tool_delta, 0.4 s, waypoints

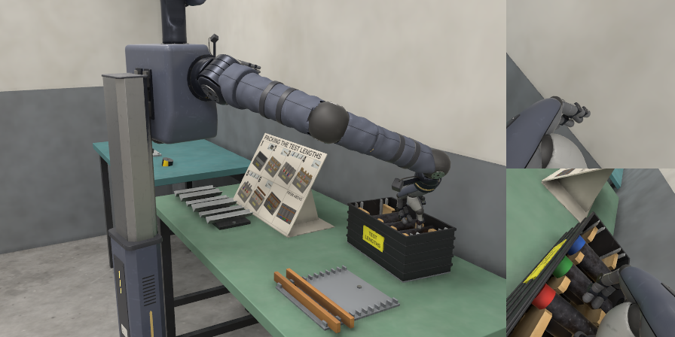R 439 501 1275, 22 97 7, -34 1 94, 38, tips 15 20 124, 24 73 126, 6 73 125, -10 41 64, -22 39 57. L 8 127 1992, 96 24 -16, -17 1 -99, 96, tips 15 12 123, 21 -106 124, 4 -106 125, -13 -107 122, -28 -104 102. Base. Camera 637, 0 26 97, 100 1 0

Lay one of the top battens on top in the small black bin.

R488516461501498505487t500506500i500493500m500494500r500499502l501500502 L500500499499500500500 B500500500
